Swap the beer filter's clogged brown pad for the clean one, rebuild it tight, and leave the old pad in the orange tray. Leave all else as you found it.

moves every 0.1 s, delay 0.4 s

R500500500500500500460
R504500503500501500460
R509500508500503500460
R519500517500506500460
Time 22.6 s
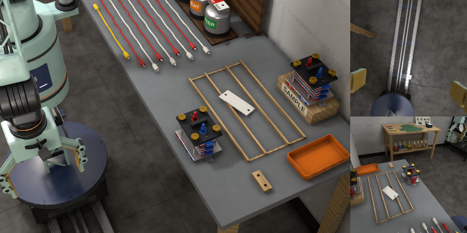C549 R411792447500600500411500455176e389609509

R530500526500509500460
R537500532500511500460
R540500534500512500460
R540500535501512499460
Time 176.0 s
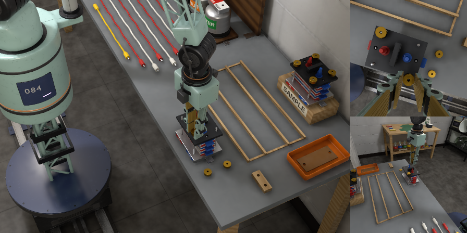C549 R514820516500600500559500419025e471628538

R499509500
R500512500
R500510500
R500506500
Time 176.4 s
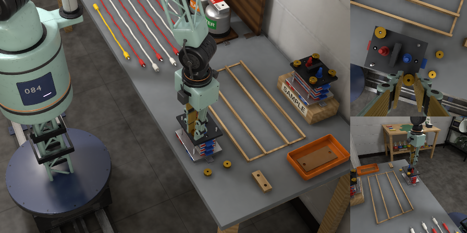C549 R514821516500600500559500419025e471628538

hold
hold
R500500500500500500510
R500500500500500500503
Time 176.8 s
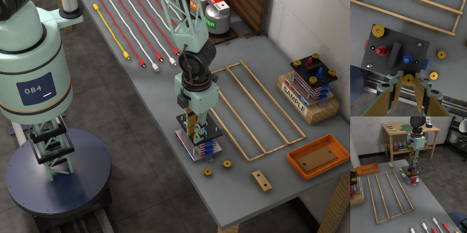C549 R514825516500600500559500419026e473631536

R502500504
R507500511
R500499507
R482500493
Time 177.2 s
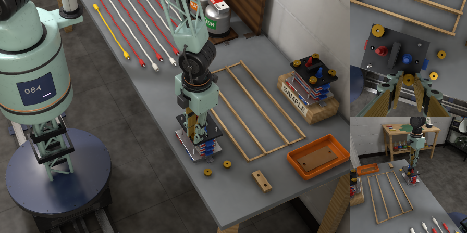C549 R514826516500600500559500419028e473632536

R476500483
R487500483
R508500496
R526500512
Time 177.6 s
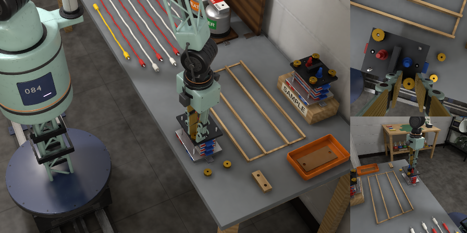C549 R515825518500600499559499419030e474632538

R527500520
R514500517
R491500504
R474500489
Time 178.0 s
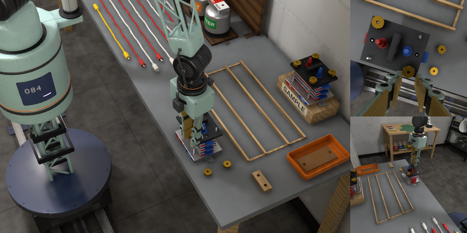C549 R512826514500600501559501419030e472631533

R473500481
R486500483
R509500495
R527500511
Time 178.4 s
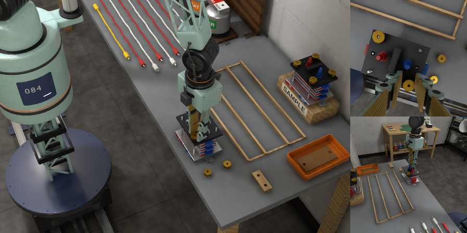C549 R515826518500600499559499419030e475632538

R527500519
R514500517
R491500504
R474500489
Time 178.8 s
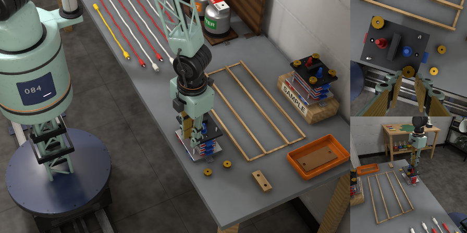C549 R512826514500600501559501419030e472631533

R472500481
R487500483
R509500496
R526500511
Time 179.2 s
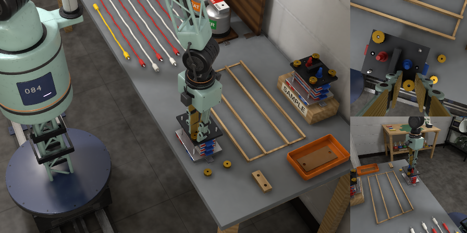C549 R515826518500600499559499419030e475632538

R527500519
R514500517
R491500505
R473500489
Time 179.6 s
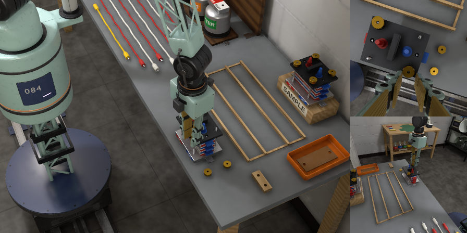C549 R512826514500600501559501419030e472632533

R472501481
R486501483
R509500496
R527500511
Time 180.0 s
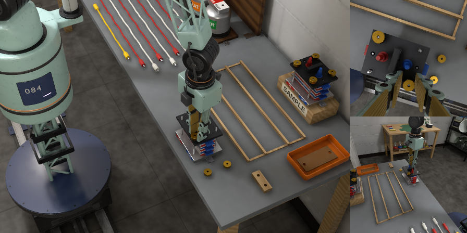C549 R515826518500600499559499419031e475632538

R527500519
R514500517
R491500505
R473500489
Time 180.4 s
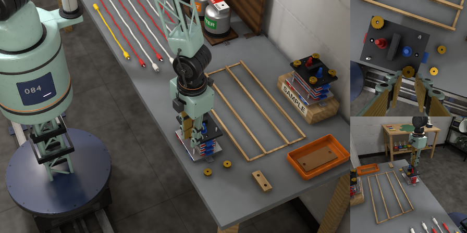C549 R512826514500600501559501419030e472632533

R472500481
R486500483
R508500496
R526500511
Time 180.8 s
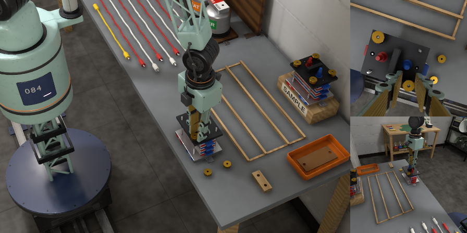C549 R515826518500600499559499419030e475632538

R527500519
R513500517
R491500504
R474500489
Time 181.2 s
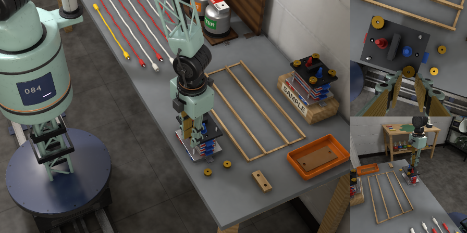C549 R512826514500600501559501419030e472632533

R472501481
R486501483
R508500496
R526500512
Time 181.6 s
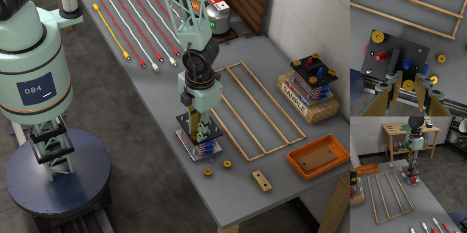C549 R515826518500600500559500419030e475632538

R528500520
R514500517
R491500505
R473500489
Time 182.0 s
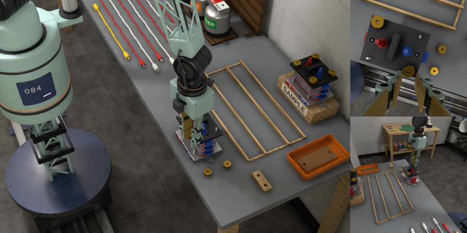C549 R512826514500600501559501419030e472632533

R472501481
R485500483
R508500495
R526500511
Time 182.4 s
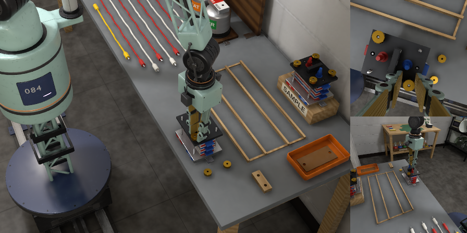C549 R515826518500600499559500419030e475633538

R527500519
R515500518
R492500505
R474500489
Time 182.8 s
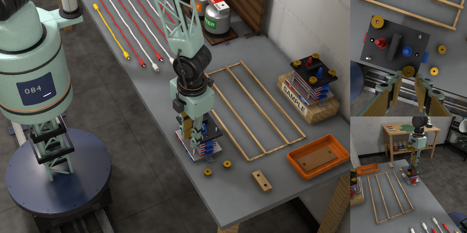C549 R512826514500600501559501419030e472632533

R472501480
R485501482
R508501496
R526500512
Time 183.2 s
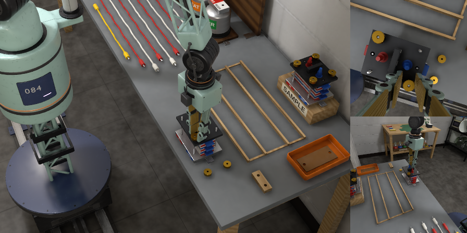C549 R516826518500600499559499419030e475632539

R527500520
R514500518
R492500504
R474500488
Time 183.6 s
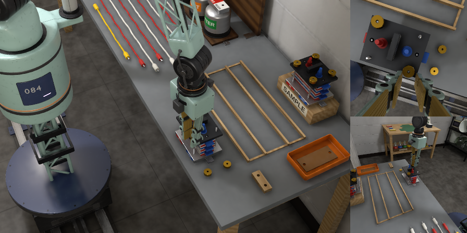C549 R512826514500600501559501419030e472632533

R474500485
R494500496
R510501506
R509501505
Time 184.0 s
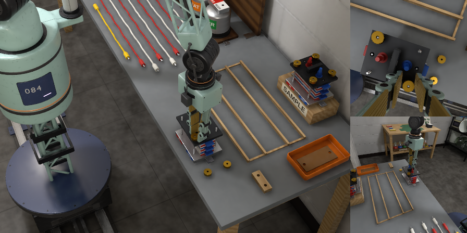C549 R516826518501600500560499420030e475633538

hold
hold
R500500500
R500500500500500500486
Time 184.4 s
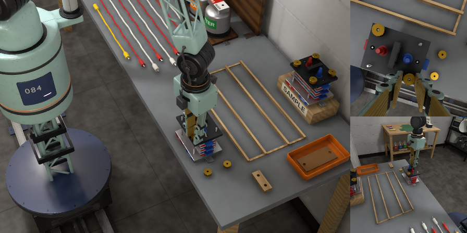C549 R514826517500600500559500419029e473632536

hold
R500500500
hold
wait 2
R500500500500509500500
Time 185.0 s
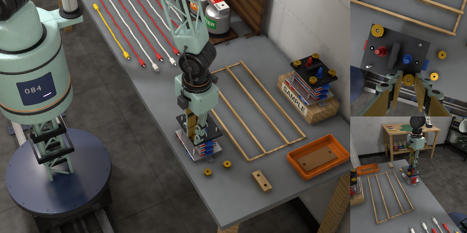C549 R514826517500600500559500419027e474632536

R500500500500525500500
R500500500500537500500
R500500500500542500500
R500500500500542500500
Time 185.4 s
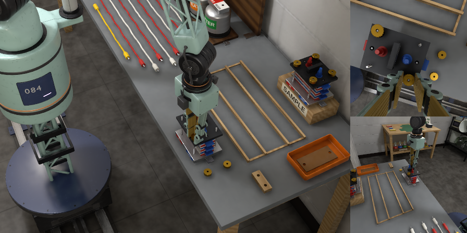C549 R514826517500600500558500419025e474632536

R500500500500541500500
R500500500500542500500
R500500500500542500500
R500500500500542500500
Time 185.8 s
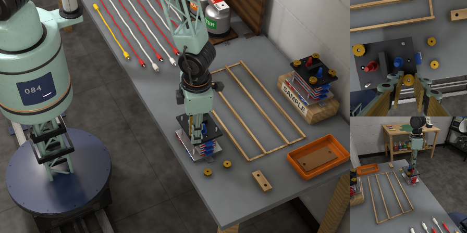C549 R514826516500600500509500400025e474632536

R500500500501542500500
R500500500501541500500
R500500500500530500500
hold
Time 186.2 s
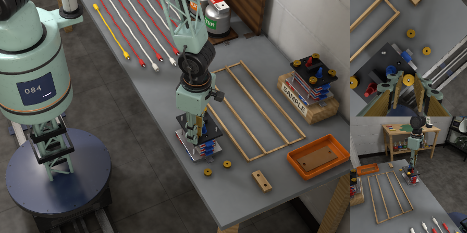C549 R514826517501600499451500413025e474632536

R500500500500503500500
hold
R500500500500502500500
R500500500500512500500
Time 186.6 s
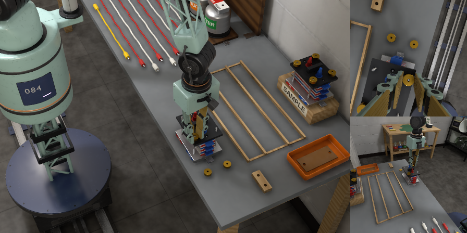C549 R514827517500600500416500446026e474632536

R500500500500526500500
R500499500500525500500
R500499500500513500500
hold
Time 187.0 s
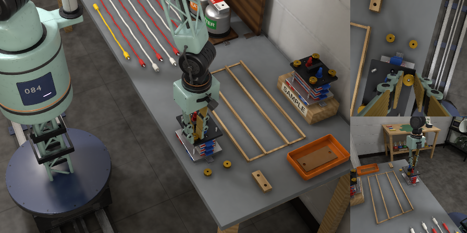C549 R514827517500600500415500448026e474632536

hold
hold
hold
hold
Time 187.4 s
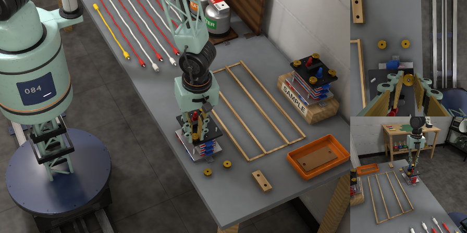C549 R514827517500600500404500473025e474633536

hold
R500498500500514500500
R500498500500528500500
R500499500500534500500
R500499500500532500500
R500499500500522500500
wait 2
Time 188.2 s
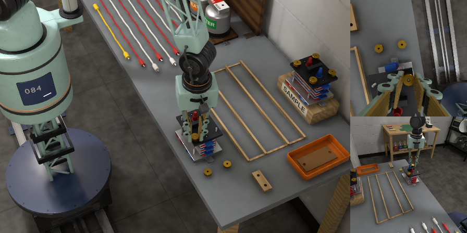C549 R514826517500600500400500492025e474632536

hold
R500499500500501499510
R500499500500501499507
hold
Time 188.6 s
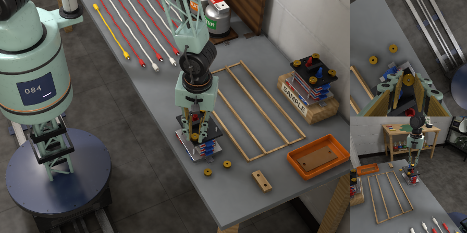C549 R514826516500600500402500522026e474632536

hold
hold
hold
R500496500
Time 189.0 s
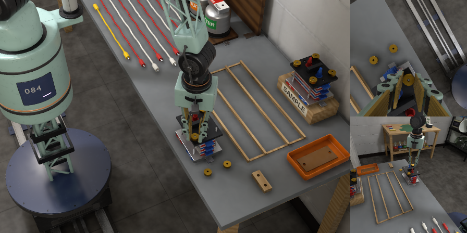C549 R514826516500600500402500522030e474632536

R499489500
R502480499500495500500
R507473498500487500500
R516477494500481501500
R528489489500477501500
